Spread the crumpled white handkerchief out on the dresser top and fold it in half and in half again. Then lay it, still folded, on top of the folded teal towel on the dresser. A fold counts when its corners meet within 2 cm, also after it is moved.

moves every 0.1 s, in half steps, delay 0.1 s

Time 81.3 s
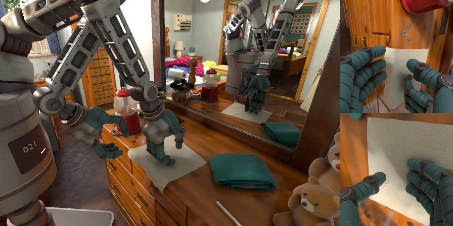C525 R501631426528593525430538439050t500459732i537537734m500538734r463537734e432453371 L441617427543576549558436550050t500541732i537462735m500462735r463462735e446465440

R507500523500486500500i500507501
R512500535500484500500i500507501m500505501r500503500
R521502541503484499500i500506501m500504501r500502500 L498498499
R529502542503488499500r500502500
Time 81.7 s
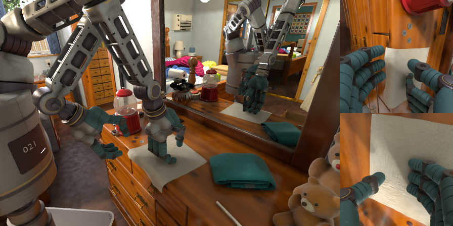C525 R502631430526593526435537433056t500457732i537541735m500541734r463540734e434456368 L441617427543576549558436550055t500543732i537460735m500459735r463460735e446465440

R533500538504492500500r500501500
R530490530505496498500i500503501m500502501
R522474515i500502501m500501501
R508452493507502494500i500499500m500499500
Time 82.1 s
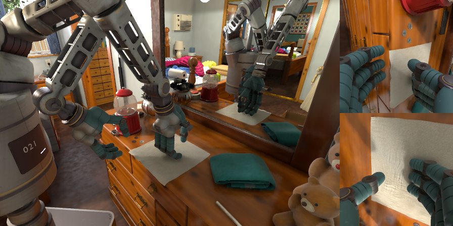C525 R509631438524593527440536429059t500456732i537544735m500543735r463541734e437462364 L441618427543576548558436550056t500543732i537459735m500459735r463459735e446465440

R495436469510504493500i500497499m500497499
R479448441511506492500i500496499
R467472420513506491500
R460492411513504491500m500499500
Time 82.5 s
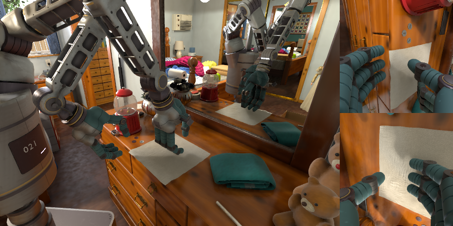C525 R509620432529590531439543433057t500456732i537542735m500542734r463541734e433452358 L441617427543576549558436550056t500543732i537459735m500459735r463459735e446465440

R458498405512504493500
R456502404512504493500
R456502404512504493500
R456504404511504492500e501502428
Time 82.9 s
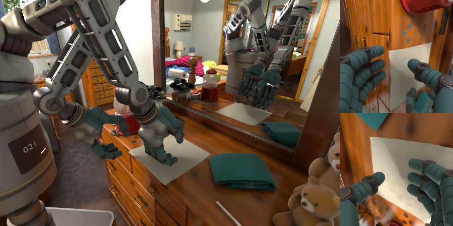C525 R501619413537584540441554440056t500456732i537541735m500541734r463541734e429444351 L441617427543576549558436550056t500543732i537459735m500459735r463459735e446465440

R458502405511504492500e501508419 L499498502
R460502411511504494500e501514419 L506502507499502497500
R463504419511504494500e500518420 L511506514500502496500
R472502436509502495500 L513506519501504494500
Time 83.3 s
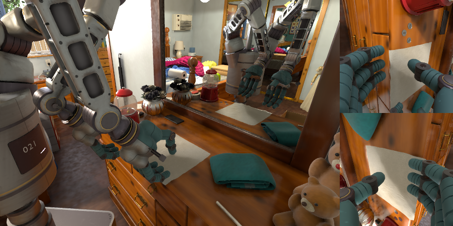C525 R492619393544577545443563448056t500456732i537541735m500541734r463541734e428444337 L441618428543576548557435550056t500543732i537459735m500459735r463459735e446465441

R478502457505502498500 L511506519501504494500
R488500479 L507502510
hold
hold
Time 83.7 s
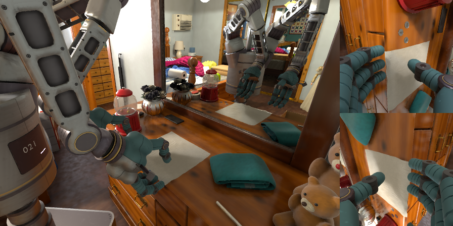C525 R488620383547574548444567452056t500456732i537541735m500541734r463541734e427446327 L444619431547574547556433549056t500543732i537459735m500459735r463459735e447467441

L497498501
R499496502
hold
hold
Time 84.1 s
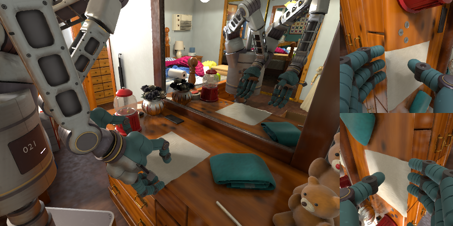C525 R488620383547574548444567452056t500456732i537541735m500541734r463541734e427446327 L444619431547574548556433549056t500543732i537459735m500459735r463459735e447467441

R499496502 L496498503
hold
hold
hold
R500516504497500501500 L504516502497500501500
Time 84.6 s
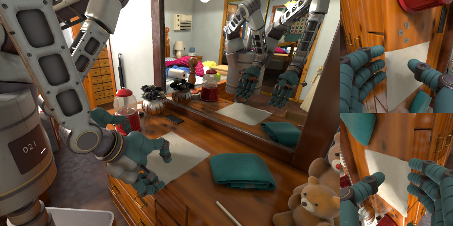C525 R488620383547574548444567452056t500456732i537541735m500541734r463541734e427446327 L444620431547574548556433549056t500543732i537459735m500459735r463459735e447467441

R502538505494500504500 L507538503494500504500e512530526
R505560509492500507500 L514560509492502507500e516542541
R507568510489502508500 L517570510489502508500
R503564508490502507500 L510564507489502508500
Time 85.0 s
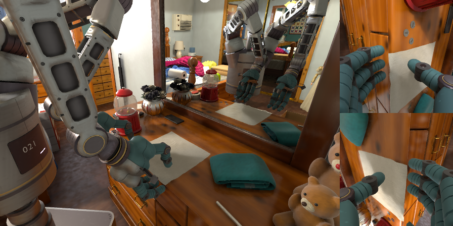C525 R489628384544577546442564449056t500456732i537541735m500541734r463541734e431451331 L446628431545577545558436551056t500543732i537459735m500459735r463459735e449473445

R500550504494502504500 L505548503
R497536501 L498534499
R497528501 L500526500
R505514504 L504514506497500501500
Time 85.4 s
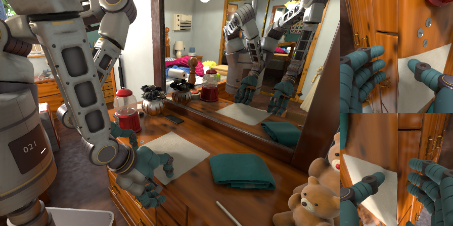C525 R490640385542581542439559447056t500456732i537541735m500541734r463541734e436460337 L448640432543580542560440553056t500543732i537459735m500459735r463459735e451481448

R511502510 L510510511
R515500516t500501500 L517508517t500497500
R517500517 L516508518t500496500
R513500515 L516508518t500495500
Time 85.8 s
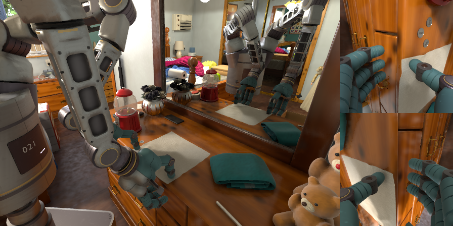C525 R493642387542580542440560447057t500456732i537541735m500541734r463541734e438462339 L450641434544579542560439553059t500547732i537459735m500459735r463459735e451482449

R512500512 L514508518t500494500
R507500508t500502500
R501498503 L502506505t500494500
R495486497 L497494501t500493500e497492525
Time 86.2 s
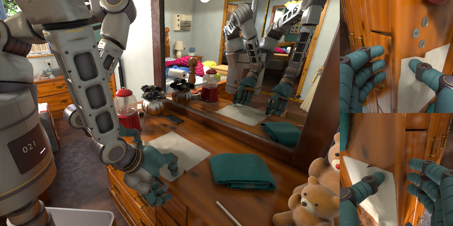C525 R495642389542580542440560447057t500456732i537541735m500541734r463541734e438463340 L453641436544579542560439552059t500546732i537459735m500459735r463459735e451481451

R491472496 L494482499
R489464495 L489472495t500494499
R486466491t500499500 L486468491t500499500
R490480493 L490478493t500503500
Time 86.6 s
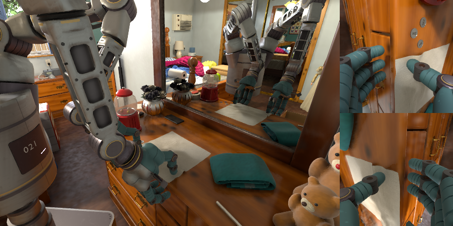C525 R494637388542581542439559447055t500457732i537541735m500541734r463541734e435457339 L451637435542581541561441553052t500540732i537459735m500459735r463459735e450476453

hold
hold
Lt500502500
R497496501
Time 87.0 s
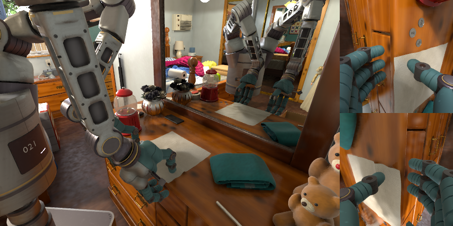C525 R493636387542581542439559447056t500456732i537541735m500541734r463541734e435456338 L451636435542581541561441553055t500542732i537459735m500459735r463459735e449475453

hold
R496496500 L498496499
R496496498 L499496497
R496496498
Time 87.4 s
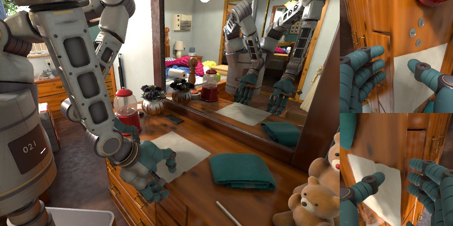C525 R493636387542581542439559447056t500456732i537541735m500541734r463541734e435456338 L451636435542581541561441553056t500543732i537459735m500459735r463459735e449475453

hold
hold
L497496501
R497504501 L497504501
R499518502 L497518501
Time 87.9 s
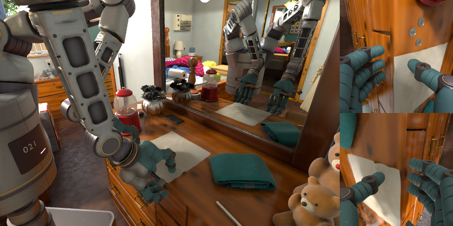C525 R492635387542581542439559447056t500456732i537541735m500541734r463541734e435456338 L451635435542581541561441553056t500543732i537459735m500459735r463459735e449475453

R499528502 L499528502
R500530500 L500528500
R495520497e512526499 L495518496
R486508491e506514492 L485512489
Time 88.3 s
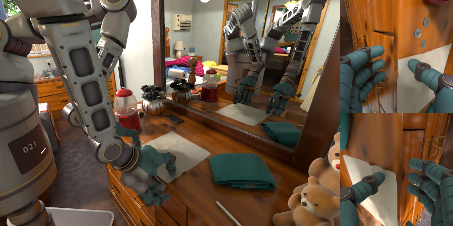C525 R493642387542581542439559447056t500456732i537541735m500541734r463541734e437462339 L451641435543580542560440553059t500546732i537459735m500459735r463459735e451481450

R482502487t500501500e502506492 L484508488t500496500
R481500484e500504491 L480506486t500493499
R479500484t500503500e500502491 L478506485t500490499
R479500484t500504500e500502491 L479504484t500489499
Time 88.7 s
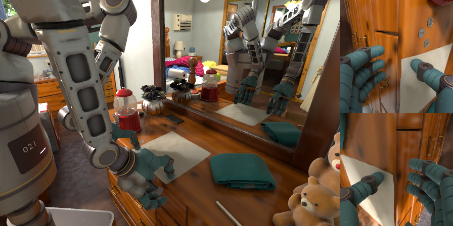C525 R490642385543580542440560447058t500454732i537541735m500541734r463541734e437462338 L449641433543580542560440553063t500550733i537459735m500459735r463459735e451483448

R485500489e501504494 L483504485t500487498
Rt500505499e501504494 Lt500487498
R495500497 Lt500486498
Rt500505499 Lt500486498
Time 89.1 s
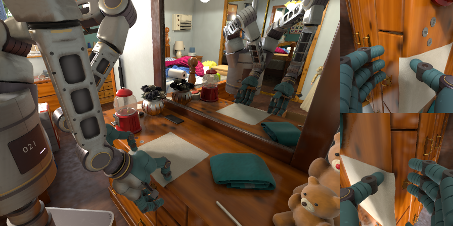C525 R488642383543580542440560447058t500454732i537541735m500541734r463541734e437462336 L446641430544579542560439553061t500548733i537459735m500459735r463459735e452484445

Rt500505499 Lt500486497
Rt500505499 L494508499t500485497
Rt500506499
Lt500485497
hold
Rt500504499 Lt500488498i500501500m500502500r500501500
R498498499501500498500t500501500i500494500m500494500r500494500 L493504501499502502500t500496500i500507500m500507500r500507500
R501494498503502493500i500488500m500489500r500489500 L494494504502502496500t500499500i500513500m500513500r500512500
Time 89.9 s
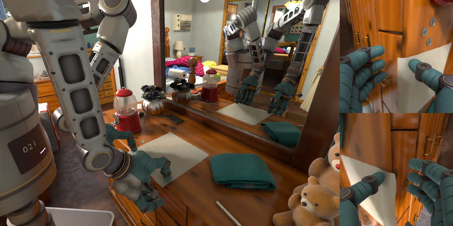C525 R488642383543580542440560447056t500456732i537541735m500541734r463541734e437462336 L446641430544579542559439552058t500545732i537459735m500459735r463459735e452484445

R503492499506502487500t500499500i500488500m500488500r500488500 L497490505504502491500i500512500m500512500r500512500
R502492501509502485500t500501500i500501500m500501500r500501500 L502490505509502486500t500490498i500503499m500504499r500503499
R501496503514500484500t500507499i500501499m500501499r500501499 L503496504514500484500t500497500i500502500m500503500r500502500
R501502503517500483500t500503500i500497500m500497500r500497500 L501502503517500483500t500492500i500502500m500502500r500502500e501558436
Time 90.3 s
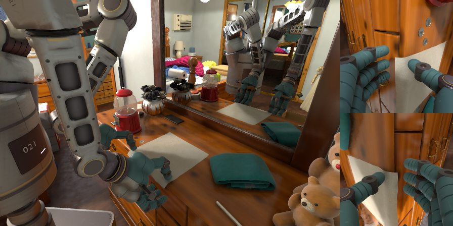C525 R489641383549574545444567451046t500457732i537530735m500531734r463531734e438465335 L447639431550574544556433549043t500543732i537471735m500471735r463471735e452487439

R503502504518500480500t500507500i500495500m500496500r500496500 L501502503517500482500t500491501
R501500503516500479500t500510501m500496501 L502500505518500480500t500491497i500505498m500505498r500505498
R499498502516500481500t500502500i500500501m500501500r500501500 L502500505516500481500t500481493i500511496m500511496r500511496
R501500503517500483500t500503499i500497500m500497500r500497500 L503500504515500483500t500497500i500499500m500499500r500501500
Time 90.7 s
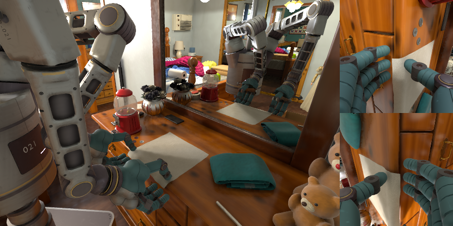C525 R490641384559560554455580460035t500466732i537529734m500529735r463530734e441479325 L448640432560559554545420539028t500531731i537474734m500475734r463474734e451501422

R503500504514500484500t500503500i500498500r500498500 L501500503514500484500t500497500i500501500m500501500r500500501
R498502504511500485500t500503499m500499499r500499500 L501502503512500488500t500497500i500501500m500501500r500501500e486536445
R496496503509500491500t500507499i500498499m500498499r500499500 L498496504509500491500t500503502i500497501m500497501r500497501e487510452
R497486501t500502500i500499500m500499500r500498500 L497484501e489486466
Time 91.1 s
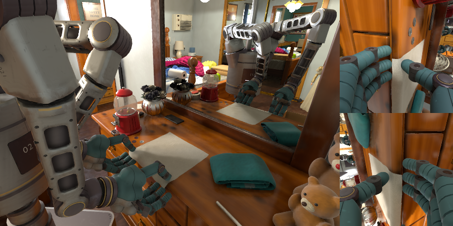C525 R491641384565549559463587468031t500468732i537527735m500527734r463529734e442488321 L449640433565549559537413532020t500526729i537477733m500477733r463476734e449508413

R495480497t500501500i500498500m500500501r500499500 L493480497e495474482
R491480496t500504499i500496499m500498500r500497499 L492480494e497480492
R493484497t500501500i500499500m500501500r500500501 L491486496e499492497
Rt500504499i500498499m500498499r500498499 Le500500500
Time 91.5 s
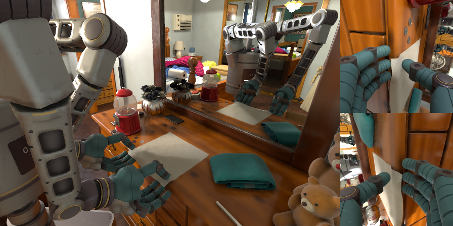C525 R490638384565547559464588469028t500471731i537525734m500527734r463527734e441487319 L448637432566547559535412531026t500529731i537474734m500474734r463474734e447505408

Rt500499501i500503500m500501500r500500501
hold
Rt500498501i500503501m500501501
hold
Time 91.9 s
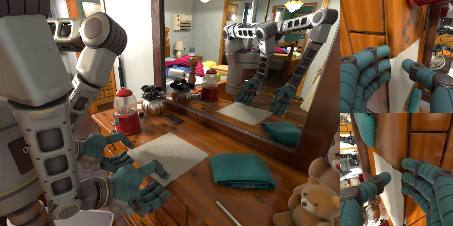C525 R490638383565547560464588469027t500471731i537527734m500527734r463527735e441486318 L447636432566547559535412531027t500529731i537473734m500474734r463474734e447505407

hold
R499498502 L499498502
hold
R499498502
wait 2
R496488500 L497490501
R496480500 L497484501
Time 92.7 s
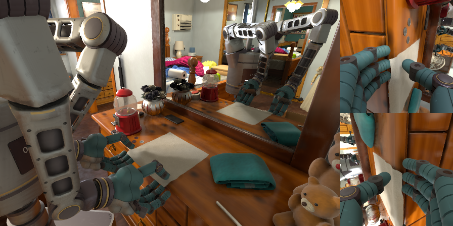C525 R490638383565547560464588469028t500471731i537527735m500527735r463527735e441487318 L448636432566547559535412531027t500529731i537473734m500474734r463474734e447505407

R497476501 L499480502
R503480504 L502482505
R507486508 L505486509
R508490511 L508492511
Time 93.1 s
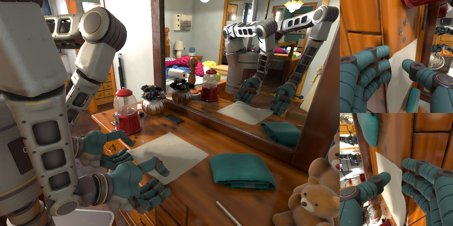C525 R490634383565547559464588469028t500471731i537527735m500527735r463527735e440483318 L448633432566547559535412531027t500529731i537473734m500474734r463474734e447501408

R505494509
hold
L497496501
hold
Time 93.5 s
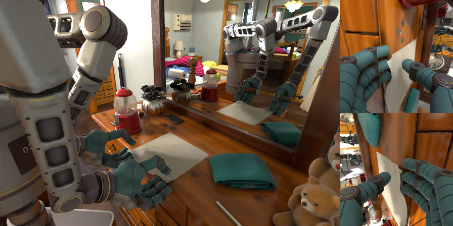C525 R491634385565547560464588469028t500471731i537527735m500527735r463527735e440482319 L449632433566547559535412531027t500529731i537473734m500474734r463474734e448500409

hold
Lt500488500m500507501
Lt500479494m500516494
Lt500478493m500516494
Lt500479492m500516494
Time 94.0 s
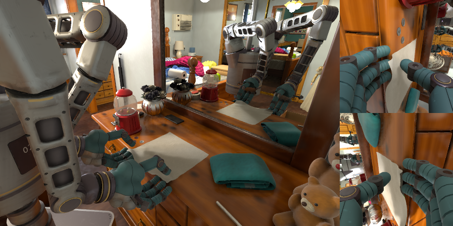C525 R491634385565547560464588469028t500471731i537527735m500527735r463527735e440482319 L449632433566547559535412531005t500516729i537473734m500483732r463474734e447500409

Lm500515493
hold
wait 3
Rt500510498m500493498
hold
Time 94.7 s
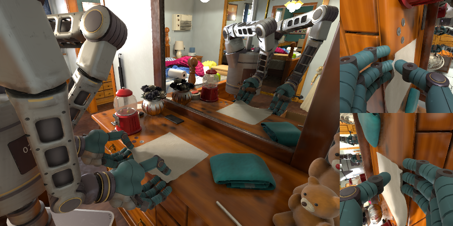C525 R491634385565547560464588469028t500471731i537527735m500527735r463527735e440482319 L449632433566547559535412531000t500510728i537473734m500485731r463474734e447500409

Rt500510498m500493498
Rt500509498m500493498
Rt500509497m500493497
Rt500509497m500493497
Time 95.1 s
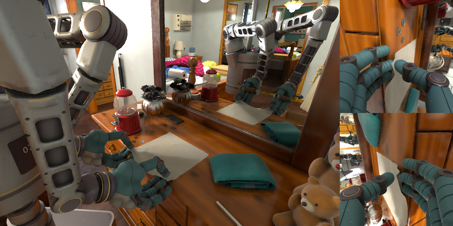C525 R491634385565547560464588469007t500483729i537527735m500518732r463527735e440482319 L449632433566547559535412531000t500510728i537473734m500485731r463474734e447500409

Rt500509497m500493497
Rt500508498m500493497
Rt500508498
Rt500509497
Rt500509497m500493497
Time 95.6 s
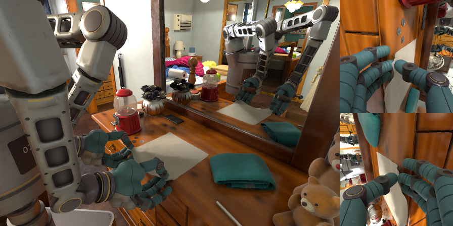C525 R491634385565547560464588469000t500490728i537527735m500516731r463527735e440482319 L449632433566547559535412531000t500510728i537473734m500485731r463474734e447500409

Rt500510496
R497494501m500493497 L497494501497500501500
R495478497496500505500 L493478497496500505500
R489460495491500509500m500493497 L488462492491500509500
R484444492487500514500 L484448488487498514500
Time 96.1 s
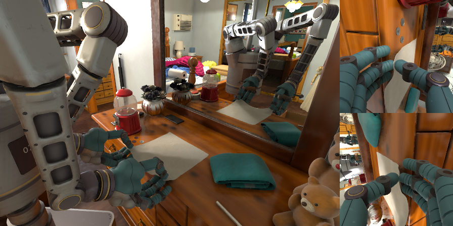C525 R490630384564550558462586467000t500492728i537527735m500518731r463527735e439475320 L448628432564551557538414533000t500510728i537473734m500485731r463474734e448493412

R480438491483500517500t500508496m500493497 L480440486485498517500e501402569
R477434487482500520500 L479436484485498522500
R475436484482498520500 L478438481485496522500
R479444484485498517500 L480446482487496518500m500515493
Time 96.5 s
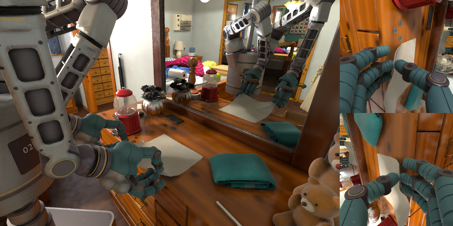C525 R486619381557564552452577459000t500492728i537527735m500518731r463527735e432456324 L444618429556564552549423542000t500509728i537473734m500485731r463474734e447476423

R484458488489500515500 L483460485490496513500m500515493
R492478494 L491478491495498506500
R498490499
hold
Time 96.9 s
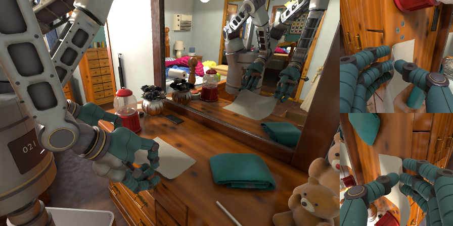C525 R483613378552572547446570453000t500492728i537527735m500518731r463527735e423440326 L440611426549572549554431547000t500509728i537473734m500485731r463474734e444461434

L499498502
hold
hold
hold
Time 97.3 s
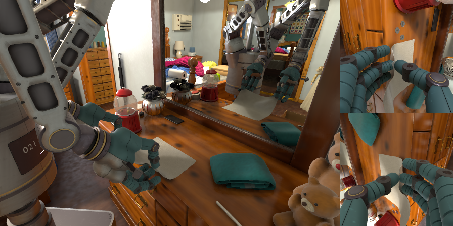C525 R483613378552571547446570454000t500492728i537527735m500518731r463527735e423440326 L441611426549572549554430547000t500509728i537473734m500485731r463474734e444462434

R498498504497500501500 L501498503499500502500
R511496514495500506500 L511498514495500506500
R527496528490500511500 L524496529492498512500
R541496544486500516500 L540496543488498516500
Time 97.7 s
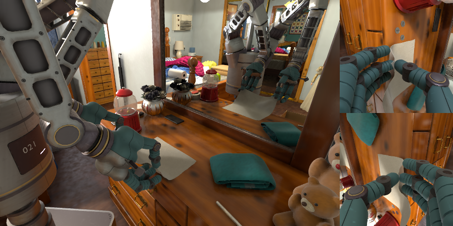C525 R486613381549575545443566451000t500492728i537527735m500518731r463527735e422438329 L443611429546575548557434549000t500509728i537473734m500485731r463474734e443458442

R547496551483500518500 L548498549484498521500e471448641
R550498552480500519500 L550500552481498522500
R550502550480500519500 L549504552481500522500
R546508544482500520500 L545508545482500520500
